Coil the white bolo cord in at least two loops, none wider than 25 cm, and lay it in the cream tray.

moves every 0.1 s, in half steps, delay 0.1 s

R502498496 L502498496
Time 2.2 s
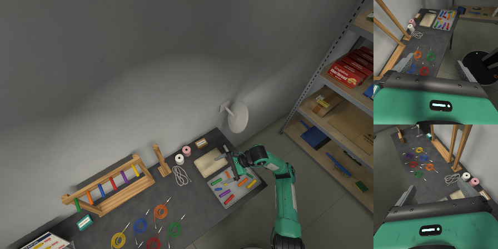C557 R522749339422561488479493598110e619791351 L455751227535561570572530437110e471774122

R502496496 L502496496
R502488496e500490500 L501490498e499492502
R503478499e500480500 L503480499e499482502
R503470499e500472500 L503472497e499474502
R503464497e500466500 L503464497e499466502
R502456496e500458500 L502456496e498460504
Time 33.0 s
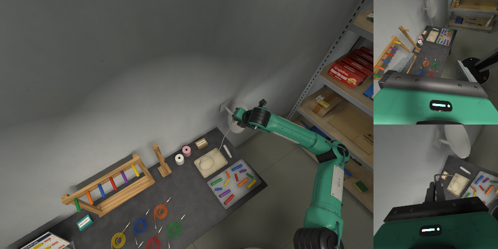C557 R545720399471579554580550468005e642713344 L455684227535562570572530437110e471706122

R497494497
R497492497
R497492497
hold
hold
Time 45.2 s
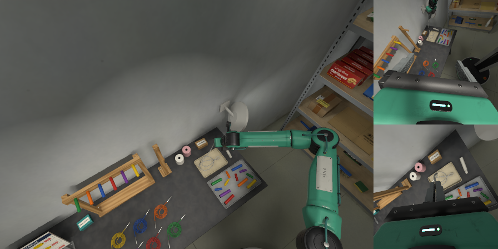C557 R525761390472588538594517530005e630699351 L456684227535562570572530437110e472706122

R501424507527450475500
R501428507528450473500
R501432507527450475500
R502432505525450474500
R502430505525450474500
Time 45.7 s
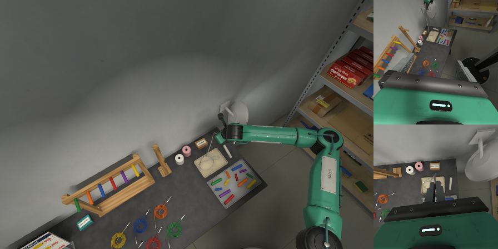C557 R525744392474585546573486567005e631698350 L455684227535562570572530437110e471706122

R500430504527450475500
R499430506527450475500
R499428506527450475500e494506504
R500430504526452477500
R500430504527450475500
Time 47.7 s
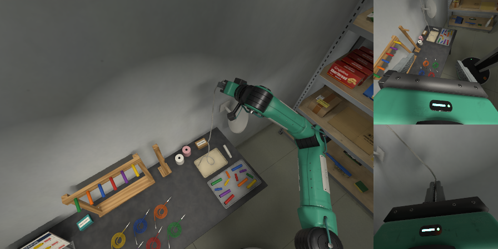C557 R522648400449538578419447473005e612696356 L455684227535562570572530437110e471706122

R495380497552474478500
R495380497551476480500
R497376497548478482500e442476502
R500378496543484487500
R503390493537490491500
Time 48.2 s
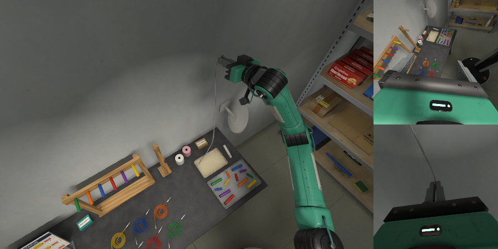C557 R521615400438514577422484440005e596690357 L455684227535562570572530437110e472706122

R502404492530494492500
R502420492522498495500
R503436493517498497500
R504452495514498498500
R504466495510498498500
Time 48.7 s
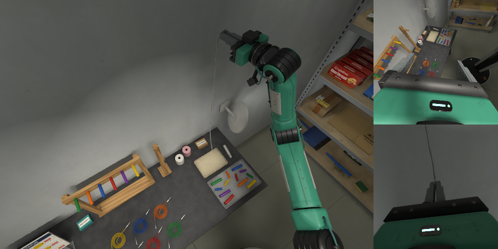C557 R521596399435503576424501435005e585683355 L455684227535562570572530437110e472706122

R504482495504500500500
hold
R502496496502500501500
hold
hold
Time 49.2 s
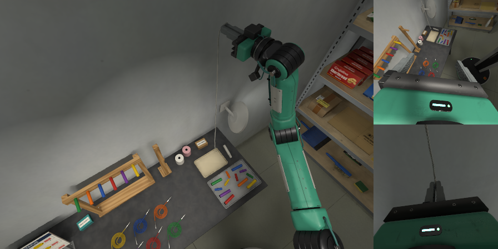C557 R521594400435501576424503435005e584682355 L455684227535562570572530437110e472706122

hold
hold
hold
R503496493
hold
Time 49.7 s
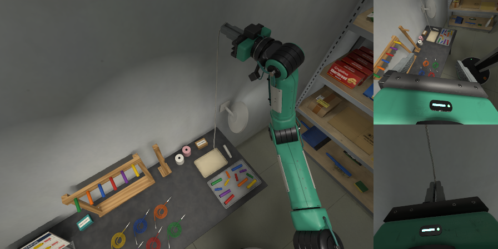C557 R521594399435501576424503435005e584682355 L455684227535562570572530437110e472706122

hold
hold
R503498497
hold
hold
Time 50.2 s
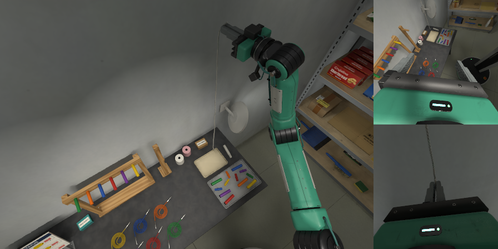C557 R521594399435501576424503435005e584682355 L455684227535562570572530437110e472706122

hold
hold
hold
hold
hold
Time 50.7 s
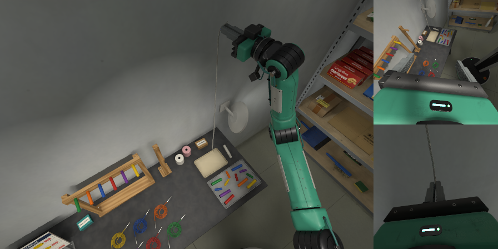C557 R521594399435501576424503435005e584682355 L455684227535562570572530437110e472706122

hold
hold
hold
hold
hold
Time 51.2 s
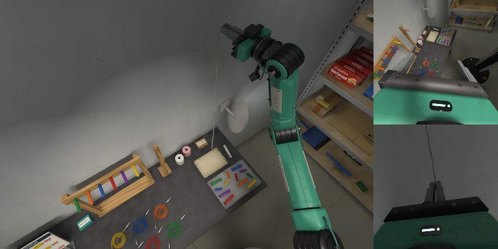C557 R521594399435501576424503435005e584682355 L455684227535562570572530437110e472706122

hold
hold
hold
hold
hold
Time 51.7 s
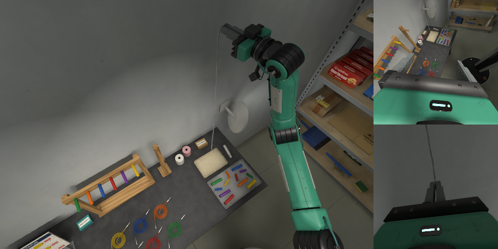C557 R521594399435501576424503435005e584682355 L455684227535562570572530437110e472706122

hold
hold
hold
hold
hold
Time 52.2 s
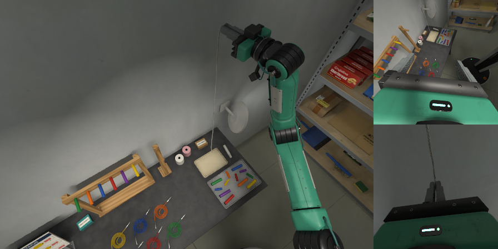C557 R521594399435501576424503435005e584682355 L455684227535562570572530437110e472706122

hold
hold
hold
hold
hold
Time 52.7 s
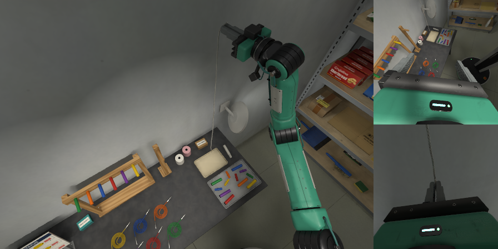C557 R521594399435501576424503435005e584682355 L455684227535562570572530437110e472706122

hold
hold
hold
R502518496
R510538493
R547538484498504499500
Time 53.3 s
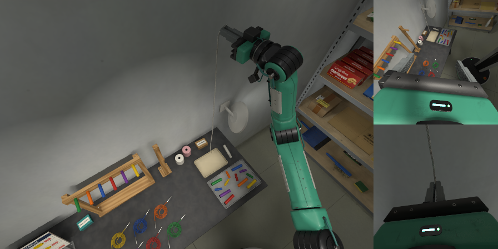C557 R523600399436501577423503436005e588685356 L455684227535562570572530437110e472706122

R585530473496506498500
R597524467495506496500
R592524468495506496500
R580524471495508496500
R568526476494508495500
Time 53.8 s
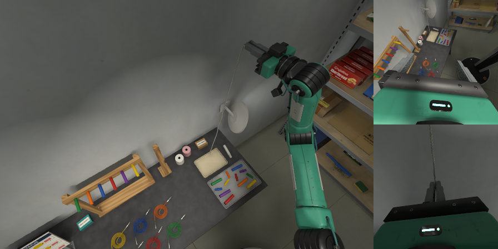C557 R545607392441505580420502441005e605692356 L456684226535562570572530437110e472706122

R558526478494506495500
R555526481495504496500
R550526483495504496500
R540526485495504497500
R527526488495504497500
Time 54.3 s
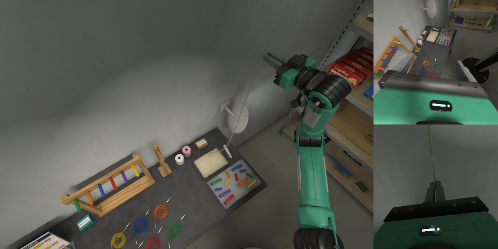C557 R558615387445511583417502444005e616696355 L456684227535562570572530437110e471706122

R515526487495502496500
R500524458495500496500
R483522422495496496500
R453520401495492496500
R423520399495488497500
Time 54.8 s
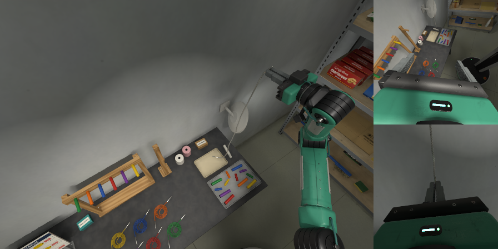C557 R552623370443517580419503442005e616696355 L456684227535562570572530437110e472706122

R407520420495486497500
R403518448497486497500
R399522471497488497500e453488502
R402524483495490497500e462490502
R415524494490492502500
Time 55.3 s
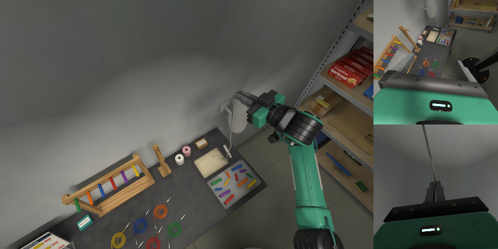C557 R526629361436522574425502434005e601691357 L455684227535562570572530437110e471706122

R425528501486496507500
R433536507470504522500
R439540509455512535500
R445542510449516538500
R453544507449516538500
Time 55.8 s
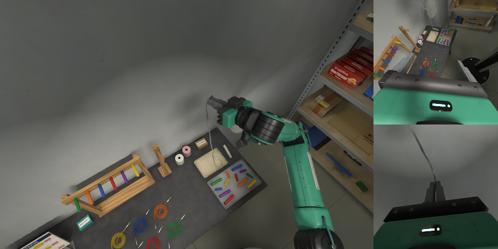C557 R507639364434529569425464444005e596692357 L455684227535562570572530437110e472706122

R461544498450518536500
R467546491447520537500
R462548496445522538500
R457548507446524537500
R456548515447524533500
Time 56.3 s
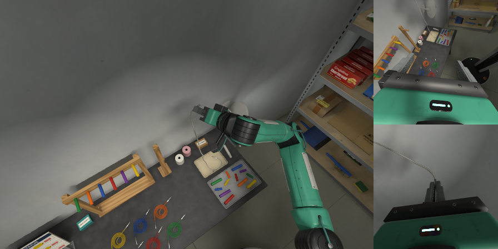C557 R495653365435539565440421487005e592695357 L455684227535562570572530437110e472706122

R453548520450524532500
R455546530451528530500e477508498
R459544541451530530500e478506499
R466540555456528528500
R474536565461528526500
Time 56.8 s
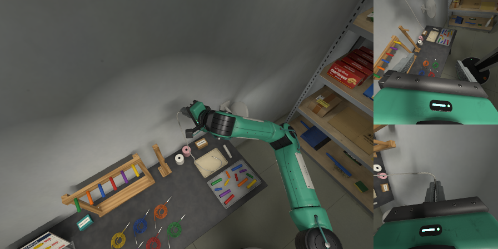C557 R482667378439550561473414543005e587697357 L455684227535562570572530437110e471706122

R492530574468526522500
R509524577472524518500
R534522584475526515500
R555520587477528516500
R573520576476528518500
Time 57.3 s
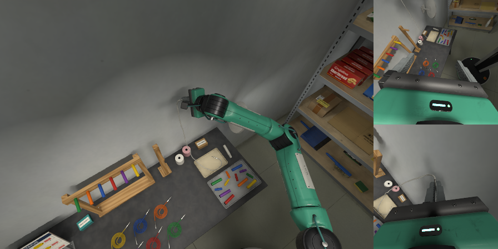C557 R487674400444555562499425566005e593699357 L455684227535562570572530437110e472706122

R588522558476528518500
R596524540474532519500
R594526526470534522500
R586532513467538524500
R577536505464540525500e568490487
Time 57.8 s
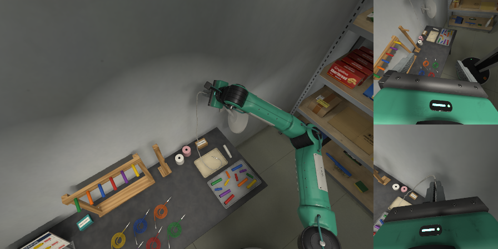C557 R514684410453562563540452578005e616695355 L456684227535562570572530437110e472706122

R568538501463544527500e555492486
R560538499462546531500e545496488
R552542502459550532500e536494488
R546544506458554534500e528498491
R547544504458558534500
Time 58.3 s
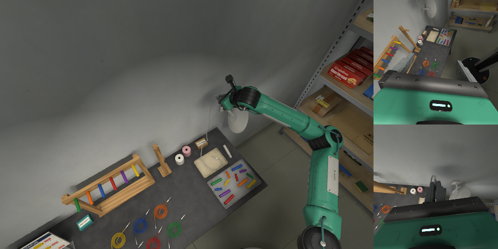C557 R528696412460571558582499557005e630693351 L455684227535562570572530437110e471706122

R548542500459560536500
R551542495460560534500
R553540491461560533500
R552540487462564531500
R552538482464564530500
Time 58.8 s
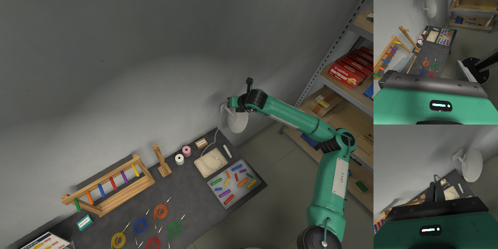C557 R541708411467579552593537503005e640692346 L456684227535562570572530437110e472706122

R552536473467562529500e532506484
R548534467470558526500
R533520476482536516500
hold
hold
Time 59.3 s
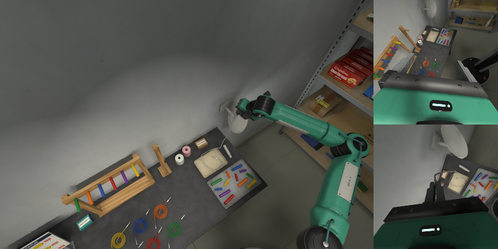C557 R550715405471583548577550460005e648693342 L456684227535562570572530437110e472706122

hold
hold
hold
hold
hold
